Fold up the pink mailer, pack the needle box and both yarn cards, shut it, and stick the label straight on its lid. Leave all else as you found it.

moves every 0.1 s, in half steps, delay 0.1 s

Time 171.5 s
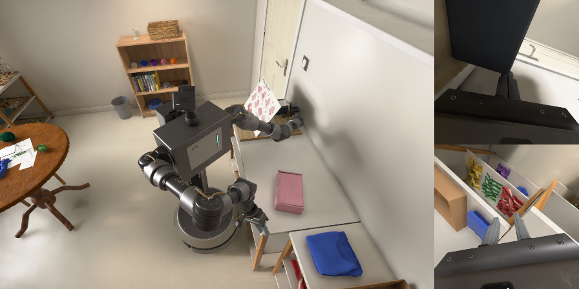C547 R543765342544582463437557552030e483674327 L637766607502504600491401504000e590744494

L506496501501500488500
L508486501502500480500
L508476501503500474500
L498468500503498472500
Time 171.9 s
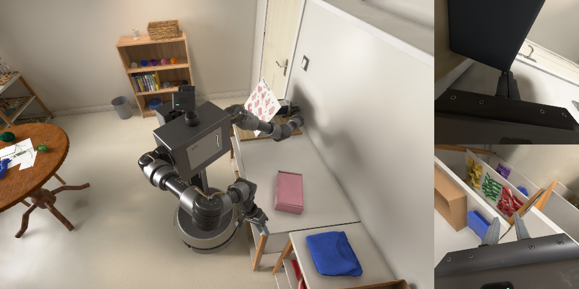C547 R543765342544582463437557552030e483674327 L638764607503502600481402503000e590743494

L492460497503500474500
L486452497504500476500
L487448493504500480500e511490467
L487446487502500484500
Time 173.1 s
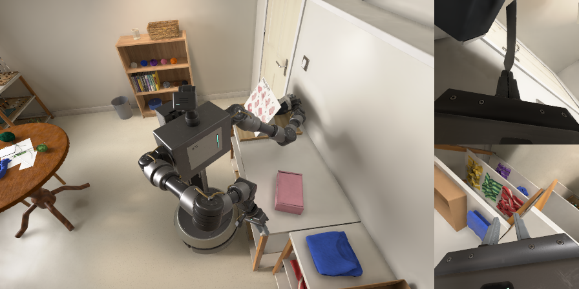C547 R543765342544582463437557552030e483674327 L634745603503499600457410501000e594739481

hold
hold
L500502500
hold
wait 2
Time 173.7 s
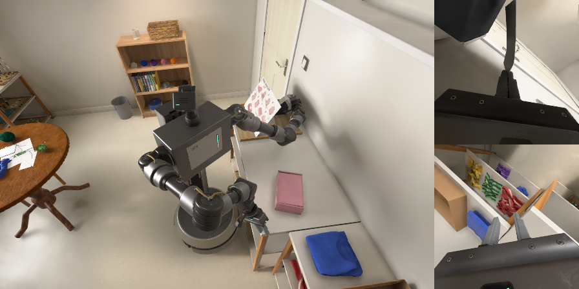C547 R543765342544582463437557552030e483674327 L634745603503499600457410501000e594739481

R500496500 L498496500
R500488500e500488500 L498486500e500488500
R500474500e500474500 L500474500e500474500
R498462500e500462500 L500462500e500462500
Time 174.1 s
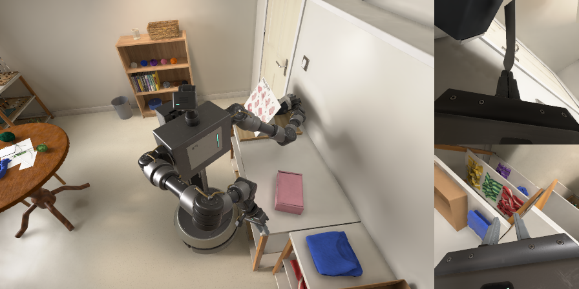C547 R544763342544582463437557552030e483673327 L634743603503499600457410500000e594738481

R498452500e500454500 L498452500e502456498
R500448500e498450500 L498446500e502454498
R500452500e500454500 L500452500e500456500
R500454500e500456500 L500456500e500456500
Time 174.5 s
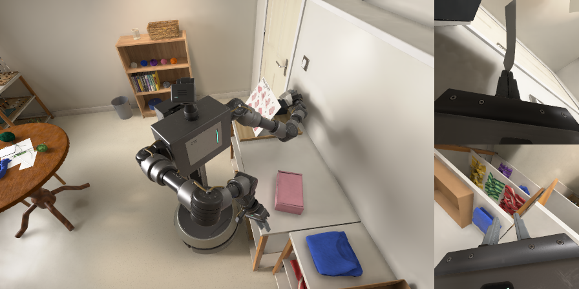C547 R544753342544582463437557552030e483664327 L634733603503499600457410501000e595730481

R500456500e500456500 L500456500e500456500
R500460500e500458500 L498458500e500458500
R498460500e500458500 L498458500e500458500
R498458500e500458500 L498458500e500458500
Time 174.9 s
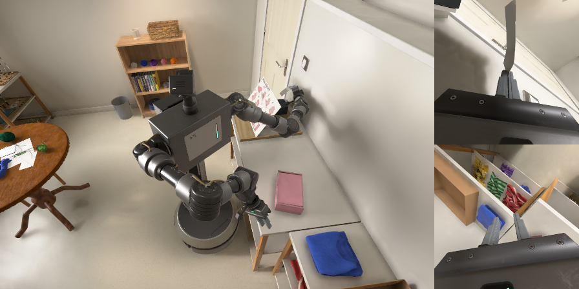C547 R544744342544582463437557552030e483655327 L634724603503499600457410501000e595721481

R500456500e500458500 L500458500e500458500
R500458500e500460500 L500458500e500458500
R500460500e500460500 L500458500e500458500
R500460500e500458500 L500458500e500458500
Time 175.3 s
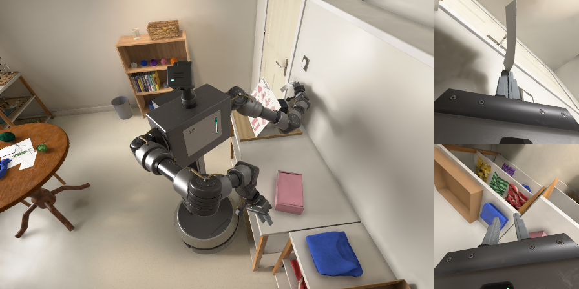C547 R543736342544582463437557552030e483646327 L634715603503499600457410501000e595712481

R500458500e500458500 L500458500e500460500
R498460500e500460500 L498460500e500462500
R498468500e500466500 L498468500e498464502
R500480500e502476500 L500480500e496470502
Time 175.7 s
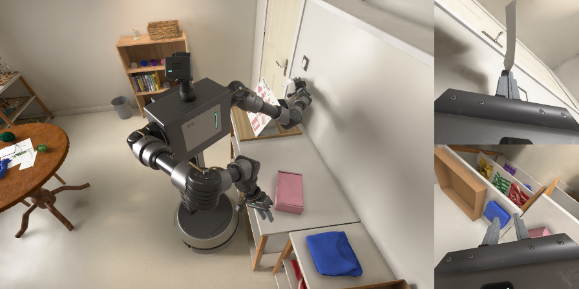C547 R543727342544582463437558552030e483638327 L634707603503499600457410501000e595704481

R500492500
hold
hold
hold
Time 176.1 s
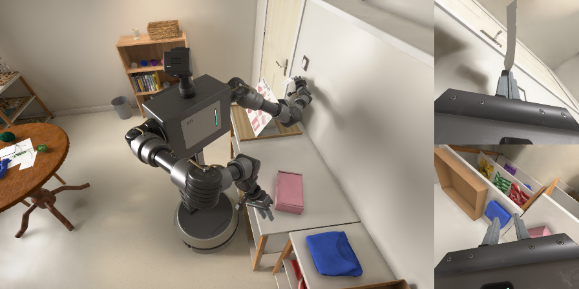C547 R543726342544582463437557552030e483635327 L634706603503499600457410501000e594700481

hold
L489478451499502514500
L481460402495506528500
L484454372497514530500
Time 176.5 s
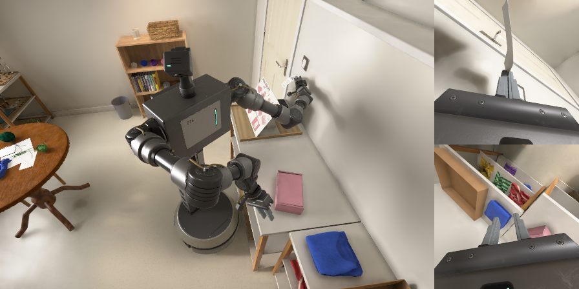C547 R544725343544582463437558552030e483635327 L633704597504501600463407502000e594700477

L490456370500524524500e462518376
L498466373500536518500e447528382
R502498504500498498496 L504474374501548510500e432536393
R512502517501488494500 L510482374502556504500e419546408
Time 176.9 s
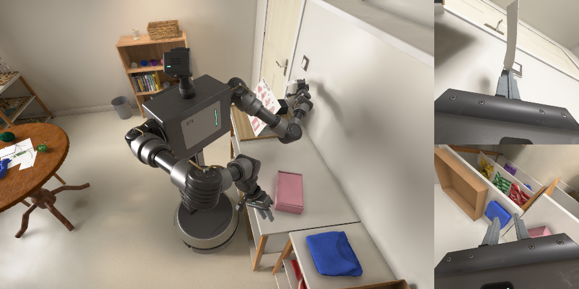C547 R543726342544582463437557552030e483635327 L632695570524503597479402508000e587704452

R523508528503476490500 L513486369502560498500e409552425
R527510533503470486500 L515492365503562492500e399562446
R529508535504470484500 L515498363501564488500
R529504537504470484500 L515504367502566484500
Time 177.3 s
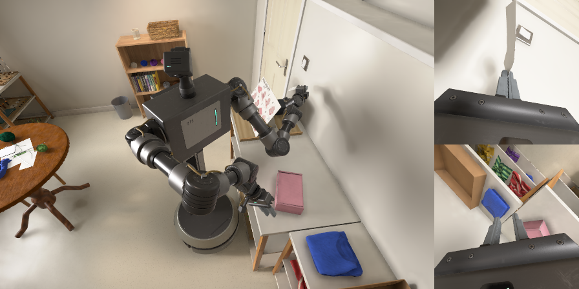C547 R547727347553579471434561544026e481638324 L634693547557502582482403514000e569715436

R530504539503470486500 L513510369500566482500
R530502539503468486500 L509518368500568484500
R530504539504468484500 L505522364501568486500
R529504537506470484500 L497528363503570488500e375570606
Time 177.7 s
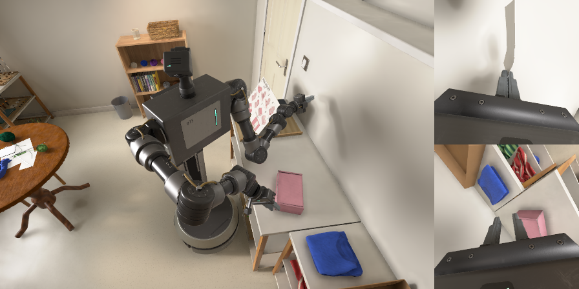C547 R554728355567573487432567529026e477644319 L637695516590492543480405524000e543733441

R529504537506470484500 L489532362503572492500
R528504539504468484500e483532486 L481538364502572498500
R526502539504468484500 L475544369500572504500
R526502539504470484500 L466548374499570510500
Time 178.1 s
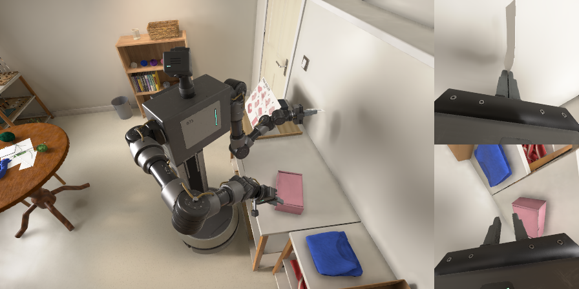C547 R560729363575566505434573517026e473652316 L634701488599488497489405531000e520744462

R527504537506470484500 L458550373498570516500
R527506537505468486500 L452550377496568518500e486502599
R527506537503468486500 L445552380494566518500e498498580
R527504537504470484500 L439554384492562517500e502496562
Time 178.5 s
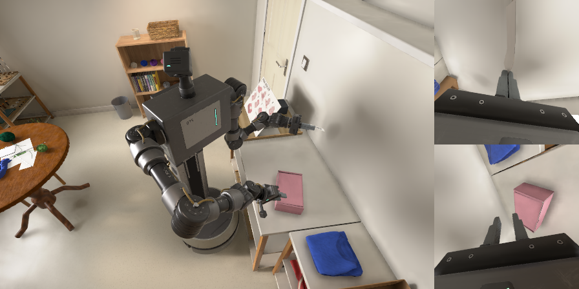C547 R566730371578558523439579505026e471659315 L625711463588496452514406532000e513745483

R527504537504470484500 L435554385492560515500e504496547
R525506535504470484500 L429552387493558511500e505496527
R525508535503470486500 L428552393493552507500e505498511
R525510533503470486500 L426552394496548504500e502500498
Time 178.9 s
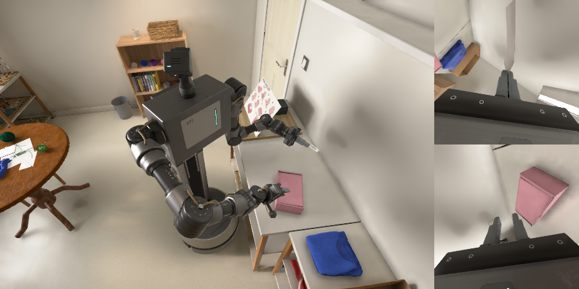C547 R571732379577549541448585495026e473665317 L612722440562500422534410527000e513745491

R525512533505470486500 L422554394496546500500e503502490
R525512531505474486500 L422552396496542498500e502502482
R525514529503478488500 L420552396496538496500e500502480
R526514527501486494500 L425548404497532494500e497500494
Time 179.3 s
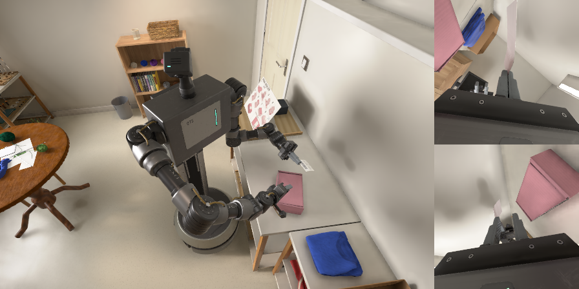C547 R577734385571541557458590488026e477671322 L597732418536497407541411519000e512745489

R526514525 L432544415499524494500e495500493
R517508516 L453532443500514496500
R505504507 L477516470500506498500
R500500500 L491506489
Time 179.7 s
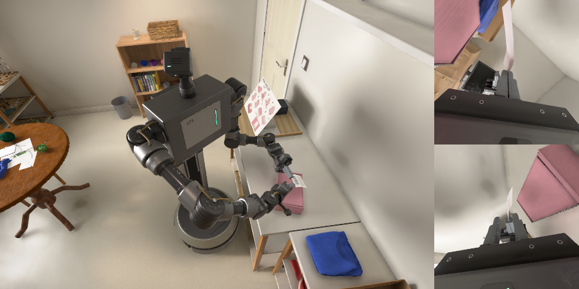C547 R581737389569540561460591486026e482675328 L585740403522494403540409514000e511745486

L496500498500502500500
L500500500
hold
hold
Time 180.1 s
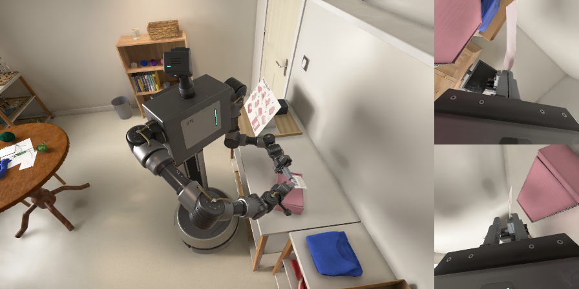C547 R581737389569540560460591486026e482675328 L584741402521494402540409514000e511745486

R507510515500500500508
R513520527
R519522532
R524518524
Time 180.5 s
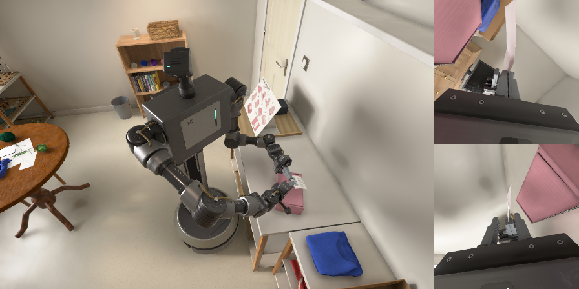C547 R583739393569540560460591486034e484677331 L584740402521494402540409514000e511745486

R520512518
R517506514
R511502509
R507502507
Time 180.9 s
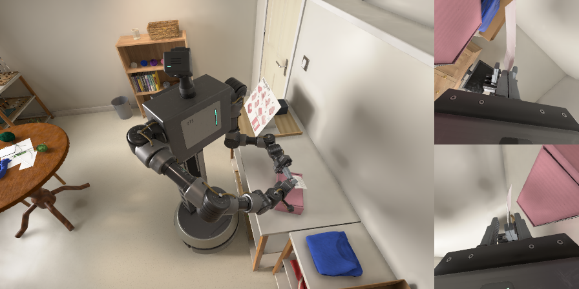C547 R587741396569540560460591486034e487680336 L584741402521494402540409514000e511745486

hold
hold
hold
R498498498500502500466
hold
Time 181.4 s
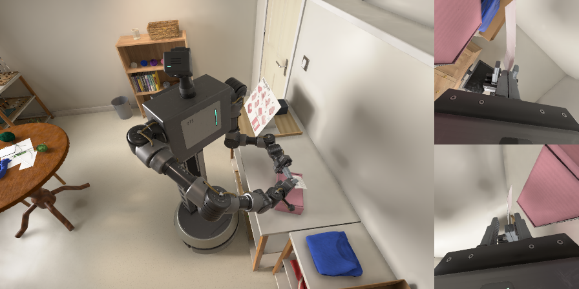C547 R588742397569540560460591486034e488681337 L584741402521494402540409514000e511745486

R500500500
hold
hold
hold
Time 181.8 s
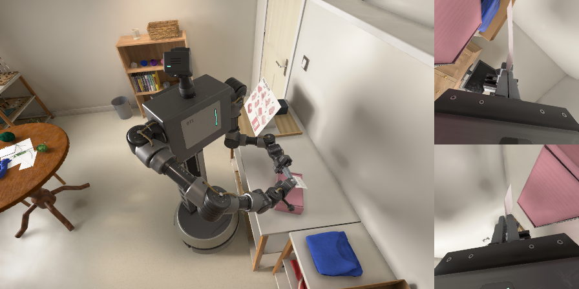C547 R588742397570540560460591487000e488681337 L584741402521494402540409514000e511745486

hold
hold
L500500500500500500516
hold
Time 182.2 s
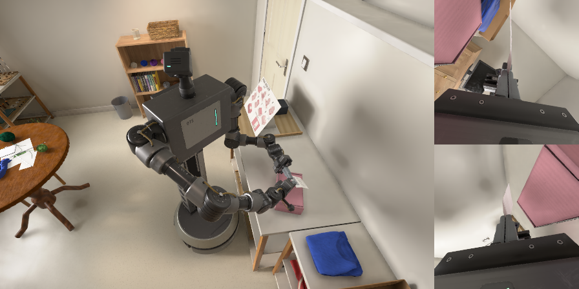C547 R588742397570540560460591487000e488681337 L584741402521494402540409514000e511745486

hold
hold
L497500512
L493500529
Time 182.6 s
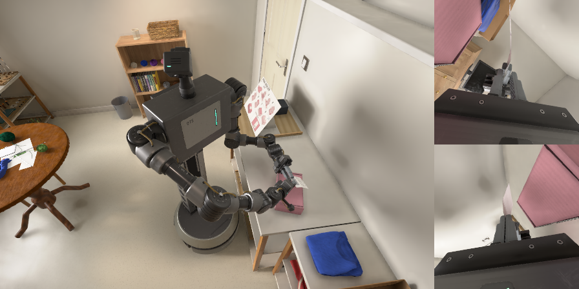C547 R588742397569540560460591486000e488681337 L584741402521494402540409514016e511745486

L489502547
L486504559
R498502504500508500500 L496508562510498497500
R495508506500522500500 L515514554531494493500
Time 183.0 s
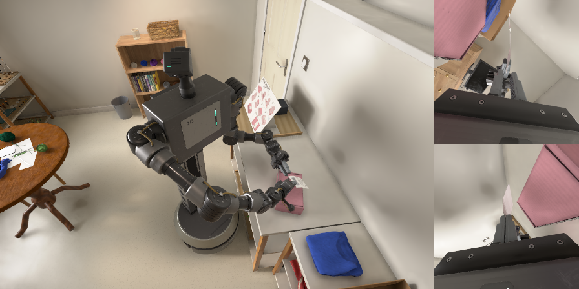C547 R588742397570540559460591487000e488681337 L582741412521495402540409513016e509745493

R493512509500534500500e490518497 L535520538545490490484e523494532
R493512509500540498500e492522503 L548526519551488489500
R493512509500540498500 L556530503552488487500
R491514507500540500500 L557534495553490487500
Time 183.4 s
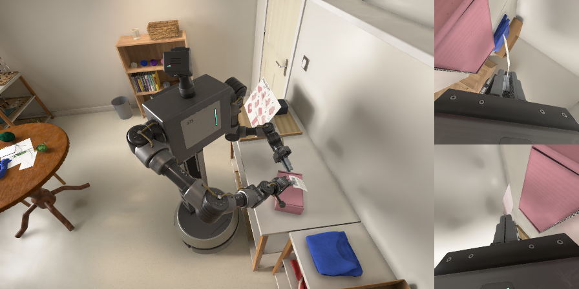C547 R586744399582539541458591497000e486684337 L590746419528524407533407486006e512743500

R493514509500538500500 L553532493551490489500
R493512509500536500500 L549528493547488489500
R493508507500528500500 L539520494537490492500
R494506501500518500500 L522512496523494494500
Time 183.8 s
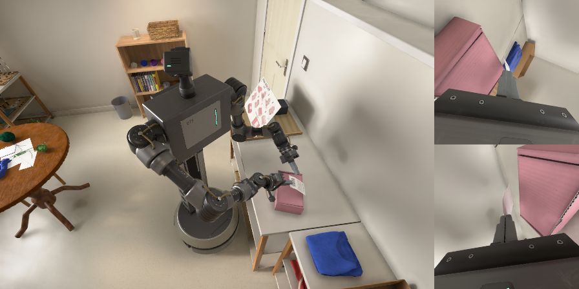C547 R585747401590540519458591508000e485691341 L601752417538551423528414457000e524743498

L510504499512498497500
L502502500
hold
R500500502
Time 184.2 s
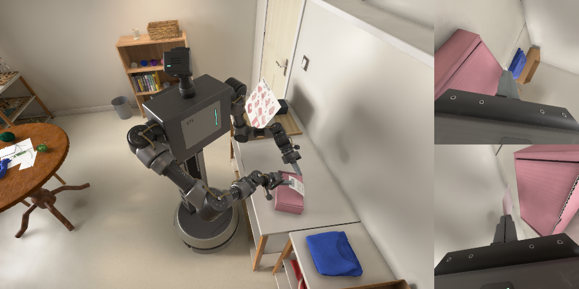C547 R584747400591540514459591510000e485694343 L603753417540556428527417450000e528743496

hold
hold
hold
R490522501500504500500
R478544502e493526511 L498500496
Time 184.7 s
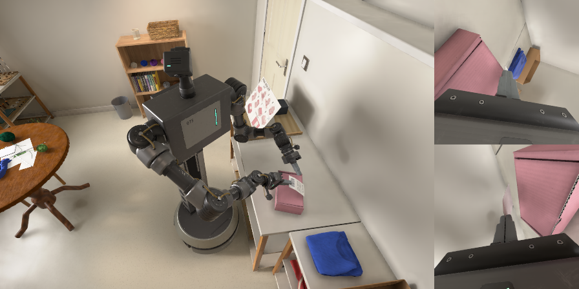C547 R584747401591540514459591510000e485694343 L603753417540556428527417451000e528743496

R474556503500504500500 L494502477506500505500
R476552504 L488504455511500507500e524502460
R477548506 L486508442513500507500e527500448
R482540504e483532512 L486512440515500508500e536498461
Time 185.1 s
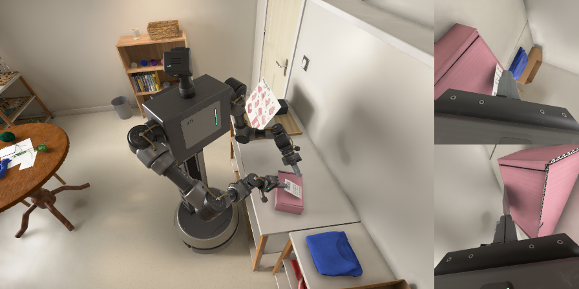C547 R580757401591540511459591511000e482700345 L602754413538560430529420448000e531743492

R488528503e481532508 L487518445515500508500e543494476
R494518501e483524506 L489526453515500510500e531494471
R496510502e490514503 L492542463513500509500e511498467
L495550473513502507500e499502472
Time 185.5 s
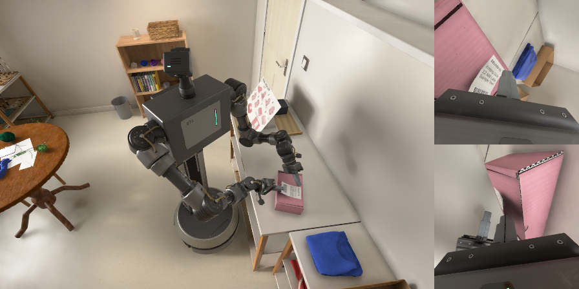C547 R577763402591540511459591511000e479706348 L599758401535569437533428439000e537742485

L495548485510502505500
L498534496
L498520500
hold
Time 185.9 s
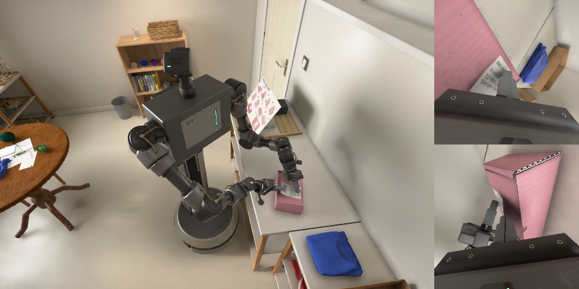C547 R577764402591540511459591511000e479707348 L598767397531574441536433435000e536743481

hold
R500500500
R500500500500500500512
hold
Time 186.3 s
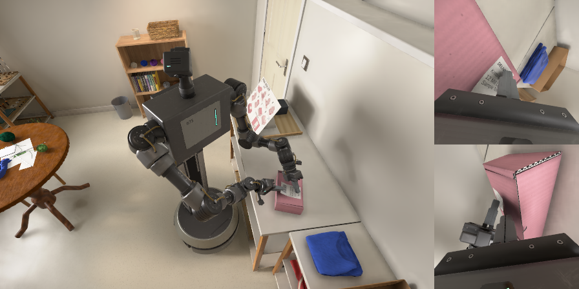C547 R577764402591540511459591511000e479707348 L598767397532574441535433435000e535743482

hold
hold
R486492497
R460480494
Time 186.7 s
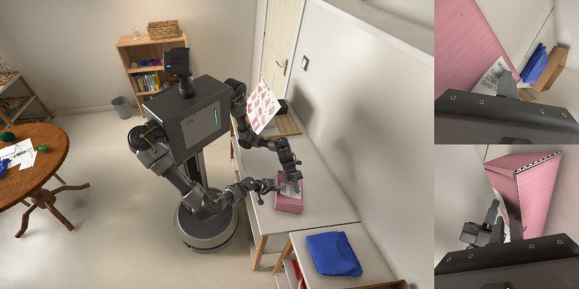C547 R577764402591539511459591511012e479707348 L598767397532574441535433435000e535743482

R439466484500500500538 L500498502
R430456473 L500486502
R429450463e462470432 L488482503
R427450461 L463488508
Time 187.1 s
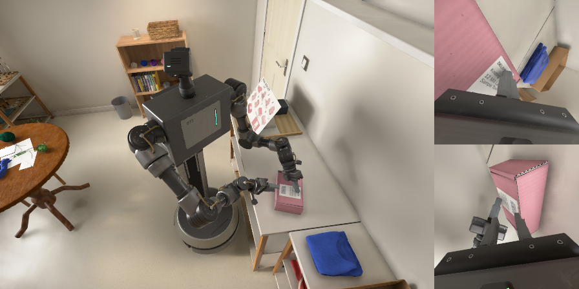C547 R566758399591540511459591511041e473704338 L598766398532574441535433435000e536743481

R425448461e438488438 L457504510
R425448463e429494441 L473518505
R441458468 L492520501
R474478481 L500512500
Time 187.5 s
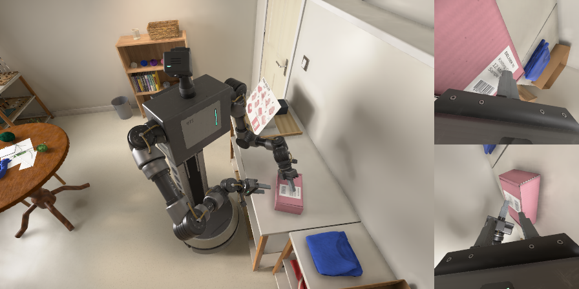C547 R550747391591540511459591511050e462701325 L592766399532574441535433435000e531744483

L504498500
L502486500
L490480503e497500494
L463488508e472504503
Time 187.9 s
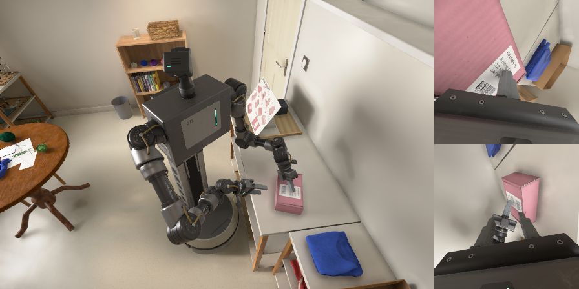C547 R547745389591540511459591511050e458700322 L592766399531574441536433435000e531744483

L455502510
L473516505
L494520501
L502514500
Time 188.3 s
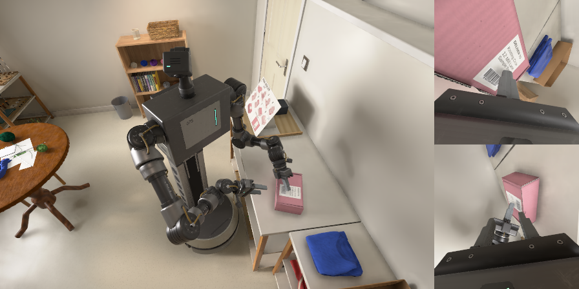C547 R547744389591539511459591511050e458700323 L585766400532574441536433435000e525745485

R500500500 L502498500
L500484500
L488480503
L461488510
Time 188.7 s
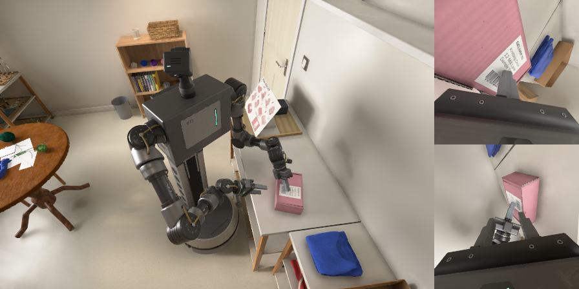C547 R547744389591539511459591511050e458700323 L585766400531574441536433435000e525745485

R500500500 L455504512e447504509
L471516505
L492520501
hold
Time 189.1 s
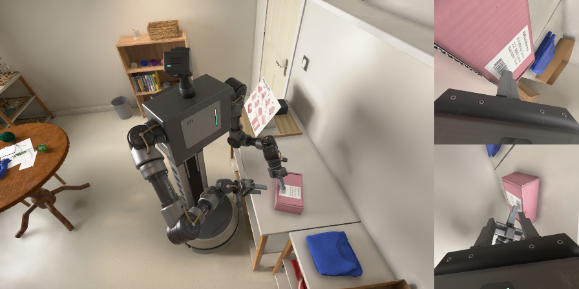C547 R547744389591539511459591511050e458700323 L579766402532574441536433435000e517745486

L502504500
hold
hold
L500488502
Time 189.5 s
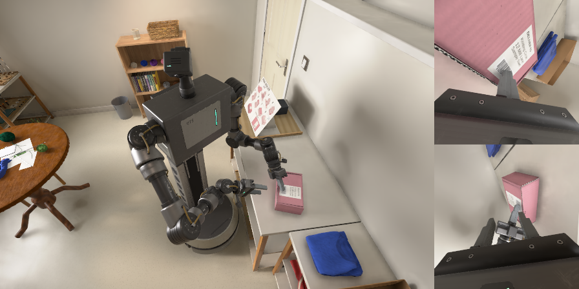C547 R547744389591539511459591511050e458700323 L579768402531574441536433435000e516745487

L501476506
L506482523
L508500537
L505514529
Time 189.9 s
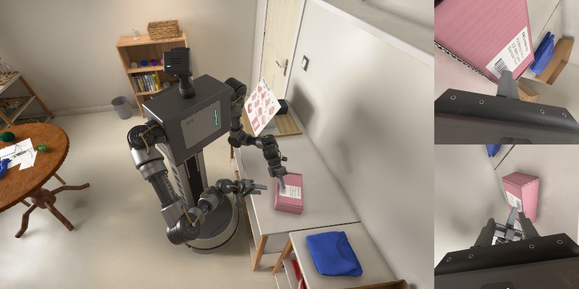C547 R547744389591539511459591511050e458700323 L579765403532574441535433435000e520745488

L501520512500500500500e472502503
L500516502
L500504500
L500488498
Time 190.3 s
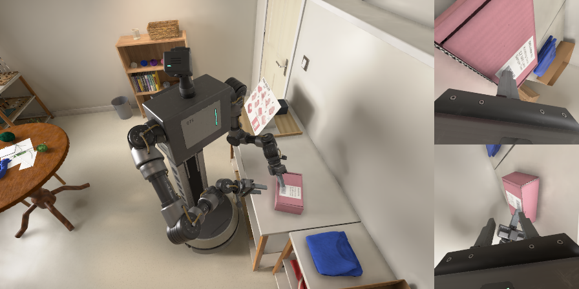C547 R547744389591539511459591511050e458700323 L580768408532574441536433435000e517745491

L499476490
L492478463
L484486434
L484500436
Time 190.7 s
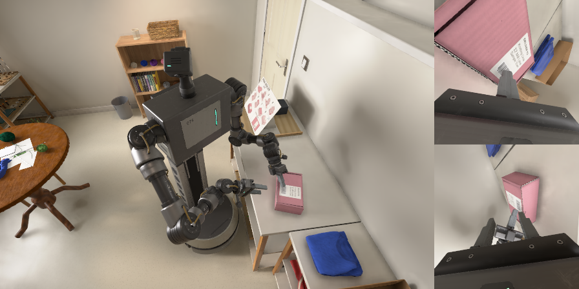C547 R547744389591540511459591511050e458700323 L579764405532574441536433435000e520745488

L490508461e463504468
L495518485
L498522498
L500518504
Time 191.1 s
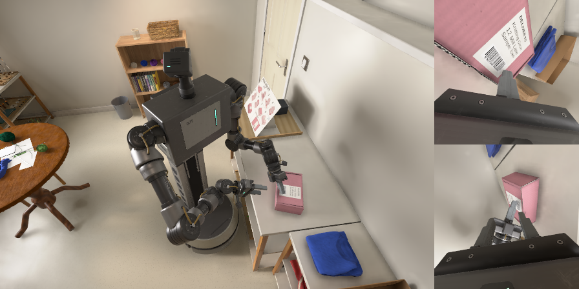C547 R547745389591539511459591511050e458700323 L577766395532574441536433435000e514746481

L502504502
L504486500
L512474497
L543476490
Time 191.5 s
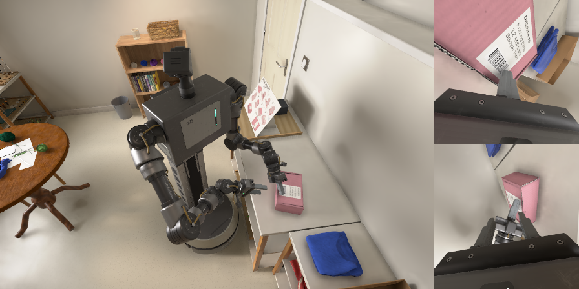C547 R547744389591539511459591511050e458700323 L577767396532574441536433435000e514746482

L572488481e575494457
L587496476e578490459
L581502478e567490470
L557506487
